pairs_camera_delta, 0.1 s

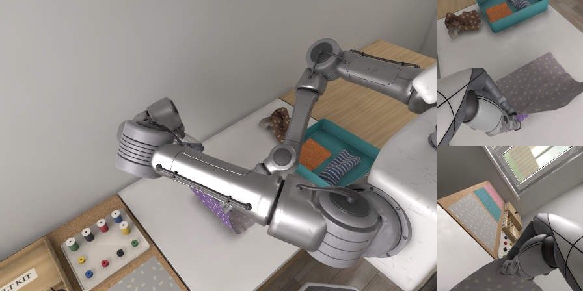R 27 193 972, -42 60 68, -75 19 -63, 0, tips 17 43 136, 18 55 136, 7 48 67, -11 46 60. L -96 87 1087, -11 95 29, -74 12 -67, 0, tips 17 -41 136, 18 -56 136, 7 -48 68, -12 -47 60. Base. Camera 1783, -5 -71 -70

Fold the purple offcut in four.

R: position x=+0 y=+1 z=+1 rotation rx=-0.2 ry=+0.0 rz=-0.3 thumb thumb_x=+3 thumb_y=+22 thumb_z=-8 index index_x=+4 index_y=-19 index_z=-8 middle middle_x=+0 middle_y=+0 middle_z=+0 ring ring_x=+0 ring_y=-1 ring_z=+1 | L: position x=-1 y=+2 z=+1 rotation rx=+0.0 ry=-0.5 rz=-0.6 thumb thumb_x=+3 thumb_y=-23 thumb_z=-8 index index_x=+4 index_y=+19 index_z=-7 middle middle_x=+0 middle_y=+0 middle_z=+0 ring ring_x=+0 ring_y=+1 ring_z=+0 | base forward=+0 left=+0 turn_left=+0.0
